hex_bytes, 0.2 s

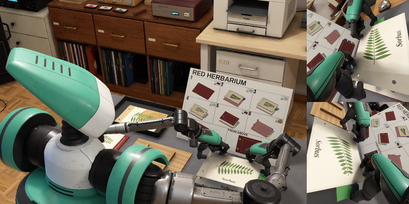R 303 1076 1123, -1 100 7, -50 -6 87, 30, tips 15 16 107, 16 78 108, 6 44 75, -10 40 66, -22 39 60. L 154 1079 1197, 6 100 3, -98 6 -17, 29, tips 15 -16 107, 16 -77 107, 6 -44 74, -10 -40 66, -22 -39 59. Base. Camera 1131, -4 56 83, 100 7 0

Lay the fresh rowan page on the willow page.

7407BD8A380380F7F1D878008008008008008008008008008008008008008008007F97428A5800800800BAE8008008008017F880D800800800800800800800800800800800800
